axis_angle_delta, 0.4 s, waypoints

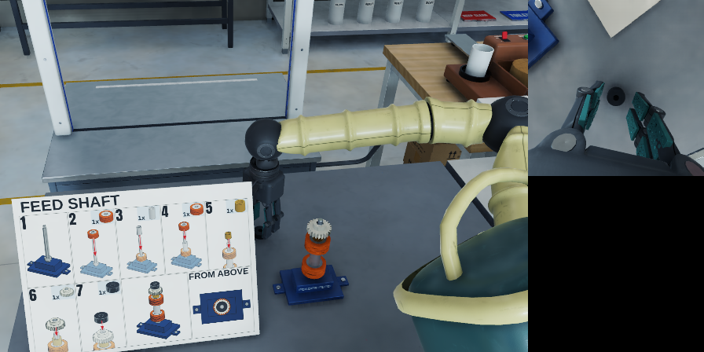R 709 -257 42, 1 0 -100, 98 18 1, 50. Base. Camera 42 306 850, 60 -51 -61, -62 -78 4

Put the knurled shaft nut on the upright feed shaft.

position: 0.1 0.0 -2.1
base: 0.0 0.0 0.0
